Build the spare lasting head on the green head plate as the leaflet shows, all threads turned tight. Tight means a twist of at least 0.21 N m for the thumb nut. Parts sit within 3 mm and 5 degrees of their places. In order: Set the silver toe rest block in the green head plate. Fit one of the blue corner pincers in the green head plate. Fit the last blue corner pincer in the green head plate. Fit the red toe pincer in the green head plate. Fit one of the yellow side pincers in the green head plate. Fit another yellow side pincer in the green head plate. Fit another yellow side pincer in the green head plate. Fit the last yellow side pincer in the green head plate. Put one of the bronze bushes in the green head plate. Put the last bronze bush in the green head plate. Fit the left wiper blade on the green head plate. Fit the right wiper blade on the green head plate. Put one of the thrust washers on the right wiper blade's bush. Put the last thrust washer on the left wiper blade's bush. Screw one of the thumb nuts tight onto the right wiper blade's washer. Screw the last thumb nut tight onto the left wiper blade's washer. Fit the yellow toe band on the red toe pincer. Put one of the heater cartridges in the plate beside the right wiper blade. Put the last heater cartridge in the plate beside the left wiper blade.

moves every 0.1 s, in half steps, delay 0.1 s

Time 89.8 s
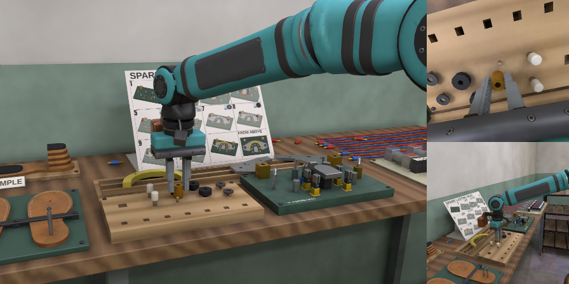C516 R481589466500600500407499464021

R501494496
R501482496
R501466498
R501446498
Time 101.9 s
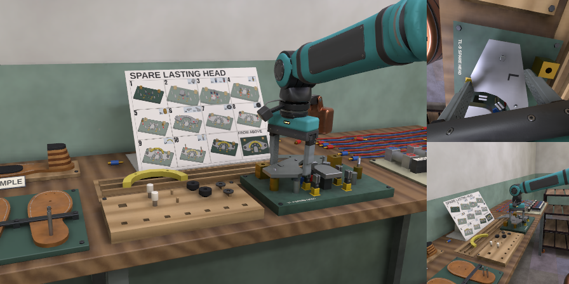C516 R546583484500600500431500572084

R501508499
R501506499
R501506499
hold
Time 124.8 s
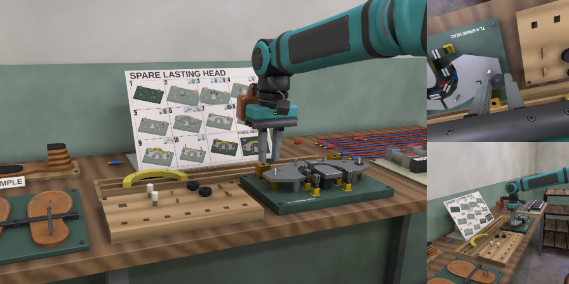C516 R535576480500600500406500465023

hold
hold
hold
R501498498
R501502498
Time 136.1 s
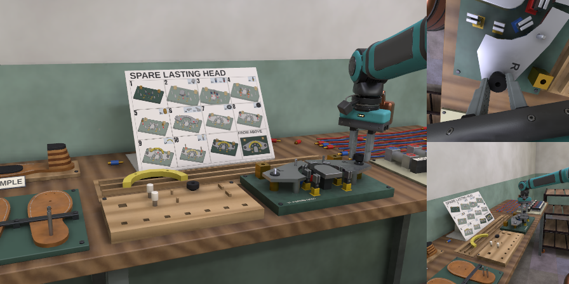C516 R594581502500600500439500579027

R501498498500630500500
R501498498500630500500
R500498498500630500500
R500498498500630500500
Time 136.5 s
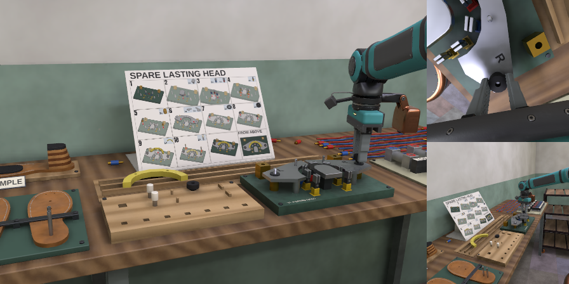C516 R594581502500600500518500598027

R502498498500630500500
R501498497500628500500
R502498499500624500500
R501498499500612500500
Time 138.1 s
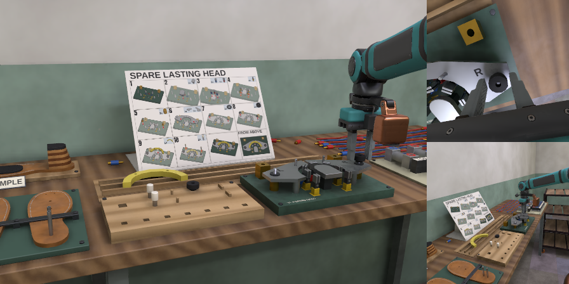C516 R594581502500600500597500523038

R503496497502430500500
R501496496500392500500
R502498496500374500500
R501498498500370500500
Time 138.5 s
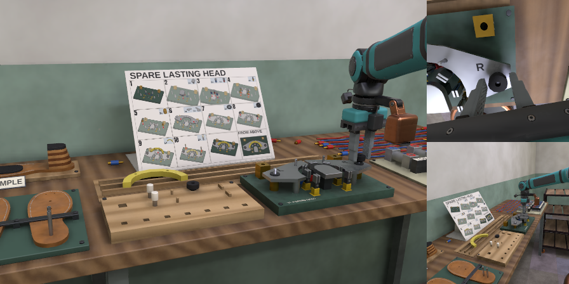C516 R594581502500600500569500572038

R501498499500370500500
R501496497500370500500
R501498497500370500500
R502496498502370500500
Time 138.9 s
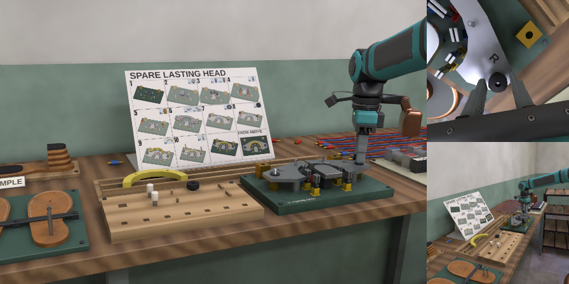C516 R594581502500600499503501600038

R502498498502372500500
R501496498502372501500
R502498496500370500500
R501496498500370500500
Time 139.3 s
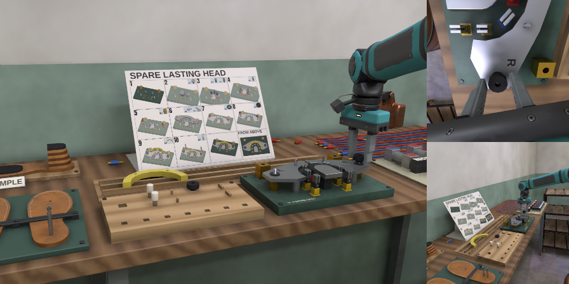C516 R594581502500600500428500570038

R500498497500370500500
R501496497501370502500
R501498498500370502500
R502496498500370502500
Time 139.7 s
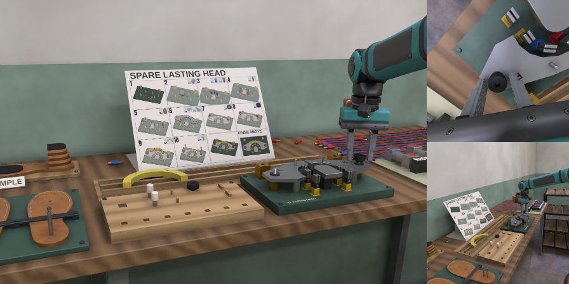C516 R594581502500600500402500483038

R502498498500372500500
R501498498500372500500
R502498497500370500500
R501496499500370500500
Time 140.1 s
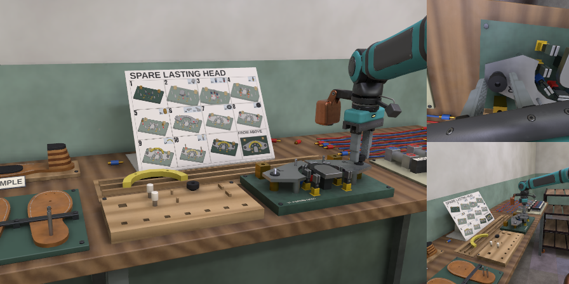C516 R594581502500600500447500415038

R502496499500370500500
R501496497500370500500
R502498498498370500500
R502498496498370500500
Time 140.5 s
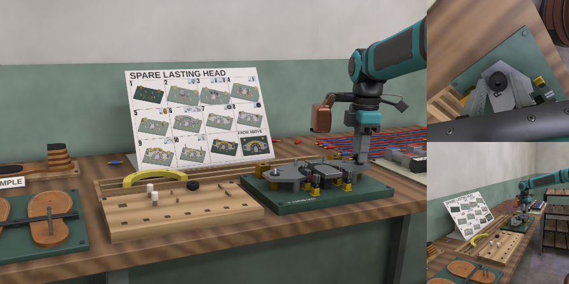C516 R594581502500600500527500404038

R501498498499370502500
R501498498500392500500
R501496498500430500500
R502498499500466500500
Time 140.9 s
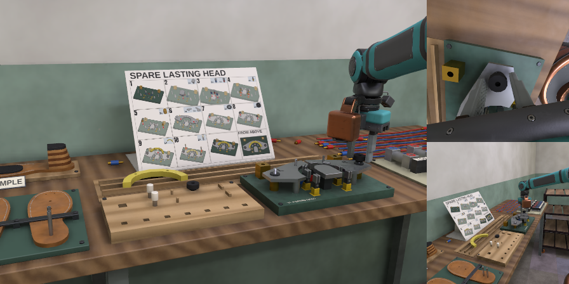C516 R594581502500600500582500443038

hold
hold
hold
R501496497500500500462
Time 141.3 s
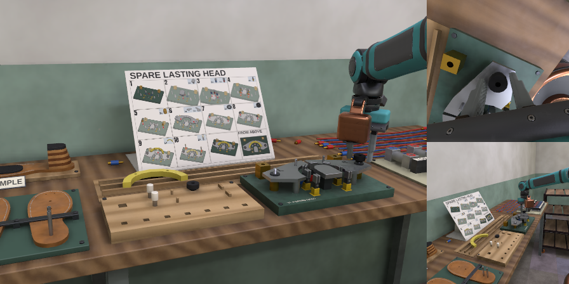C516 R594581502500600500585500448038

hold
hold
hold
R501496497500526500500
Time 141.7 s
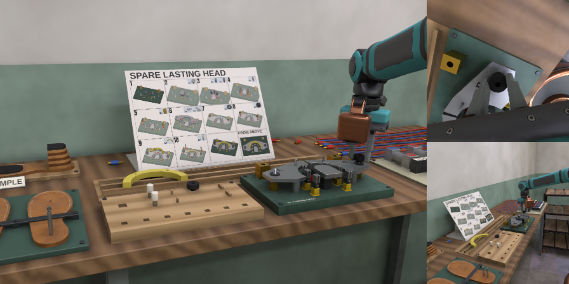C516 R594581502500600500585500448027

R501496497500570500500
R501496497500608500500
R500496497500626500500
R501496498500628500500
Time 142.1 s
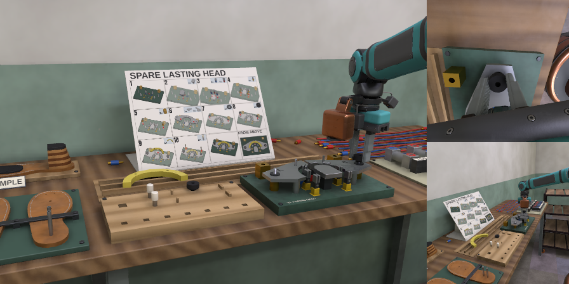C516 R594581502500600500534500406027

R501496498500630500500
R500496498500630500500
R502498498500630500500
R502496498500630500500
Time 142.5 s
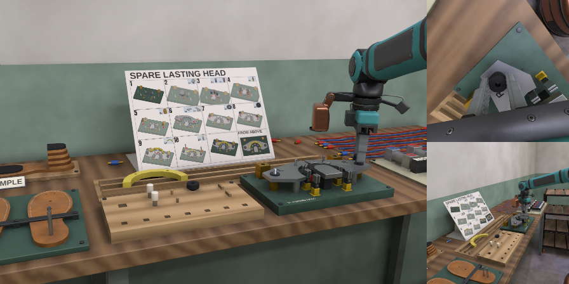C516 R594581502500600500462500407027

R501496497500630500500
R501496497500630500500
R500496497500630500500
R502496497500630500500
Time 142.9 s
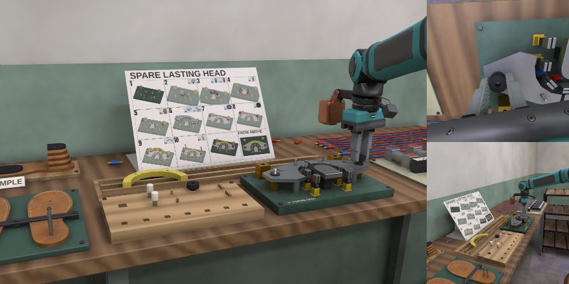C516 R594581502500600500406500466027

R501496496500630500500
R501496496500628500500
R502496498500628500500
R501496498500630500500
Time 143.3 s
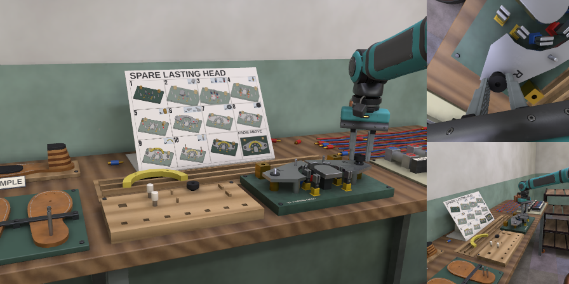C516 R594581502500600500411500546027

R501496497500630500500
R500496497500630500500
R500498497500630500500
R501496498500630500500
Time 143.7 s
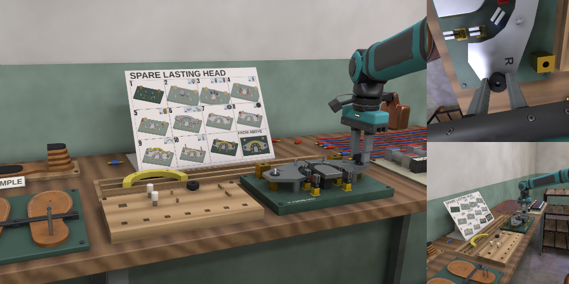C516 R594581502500600500486500599027

R500496498500630500500
R500496498500630500500
R502496498500630500500
R501496497500630500500
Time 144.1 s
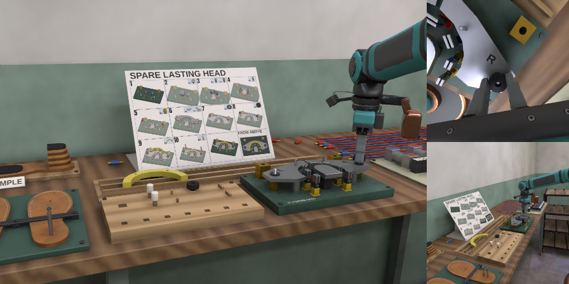C516 R594581502500600500564500577027

R501496497500630500500
R500496497500608500500
R501496498500570500500
R501496498500534500500
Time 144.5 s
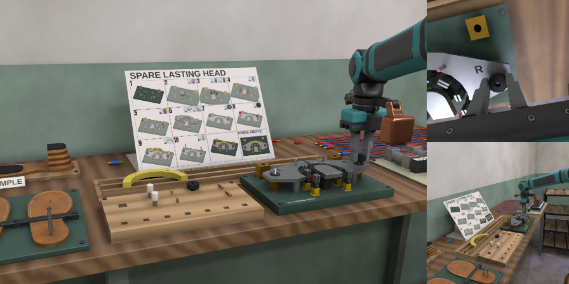C516 R594582502500600500596500526027

hold
R500496498500504500500
hold
hold
R500496498500500500511
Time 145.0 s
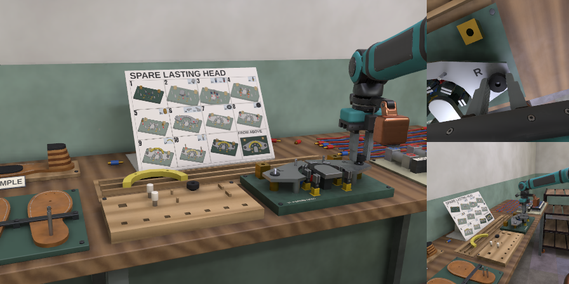C516 R594582502500600500597500523027

hold
hold
hold
R503498497500492500500
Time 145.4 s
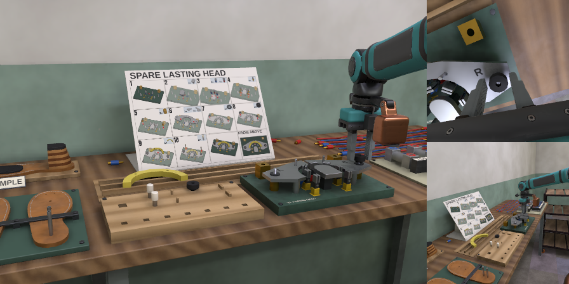C516 R594581502500600500597500523038

R503498497500454500500
R502498499500410500500
R501498498500380500500
R501498498500370500500
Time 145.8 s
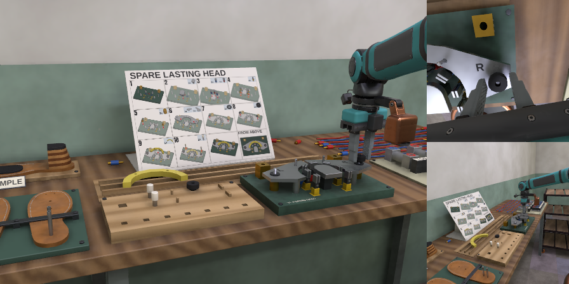C516 R594582502500600500569500572038

R500496497502370501500
R500496497501370502500
R501496497500370500500
R501498498500370500500
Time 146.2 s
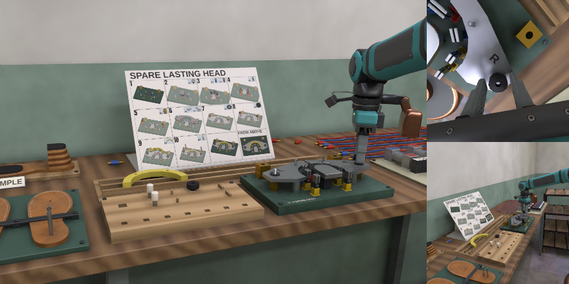C516 R594581502500600500503500600038

R502498498502370500500
R502498498502370500500
R502496496502370501500
R501498498500372500500
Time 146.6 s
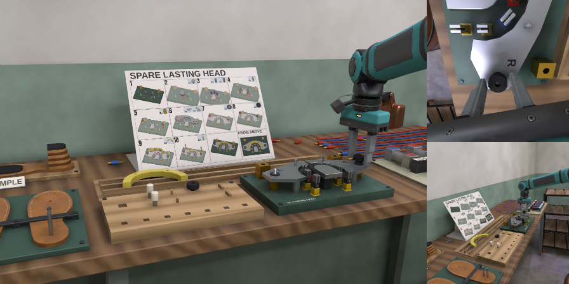C516 R594581502500600500421500561038

R501498499500372500500
R502498499500370500500
R501496497501370502500
R502496498500370502500
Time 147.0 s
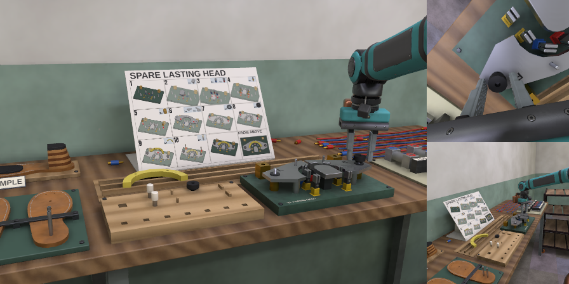C516 R594581502500600500401500483038

R502496496500370502500
R501498498500370500500
R501498498500370500500
R501498498500372500500
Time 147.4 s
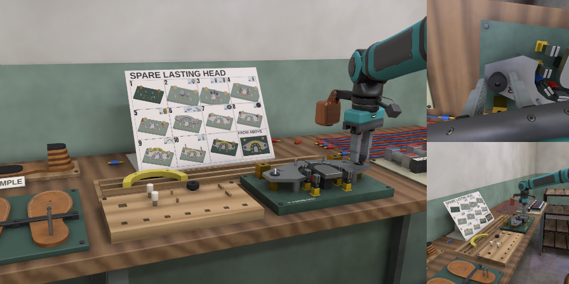C516 R594581502501600500438500421038

R503496498500372500500
R501496497501370502500
R501496498500370502500
R502498498498370500500
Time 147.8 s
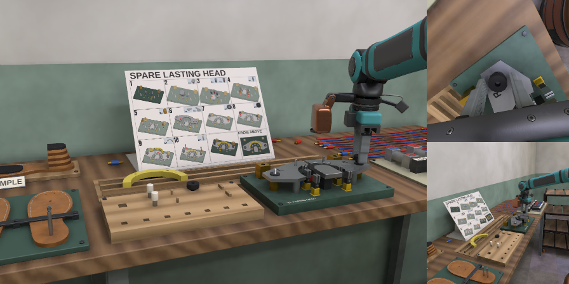C516 R594581502500600501527501404038

R502498498498370500500
R501498498500376500500
R501498498500410500500
R500496497500448500500
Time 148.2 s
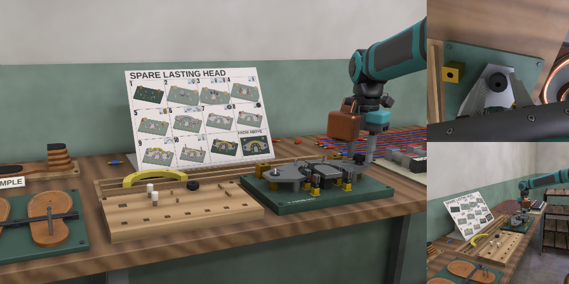C516 R594581502500600500580500440038

R500498497
R501498497500494500500
hold
R502496499500500500462
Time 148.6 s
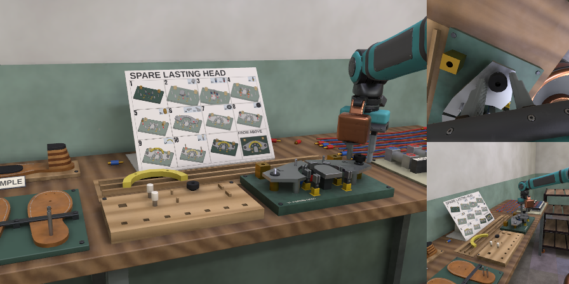C516 R594582502500600500585500448037

hold
hold
hold
R502496499500508500500
R502498499500548500500
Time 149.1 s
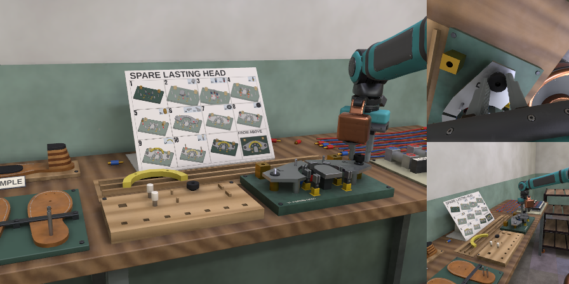C516 R594581502500600500585500448027

R502498499500592500500
R502498499500620500500
R501498499500628500500
R501498498500630500500
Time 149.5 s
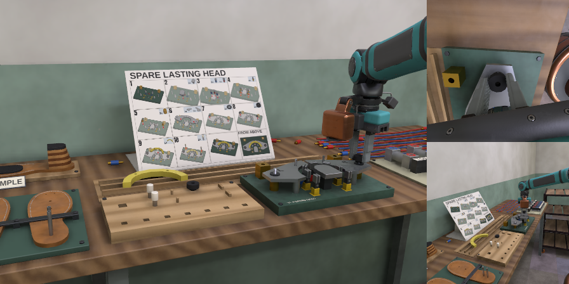C516 R594582502500600500534500406027

R501498498500630500500
R502498498500630500500
R502498498500630500500
R501498498500630500500
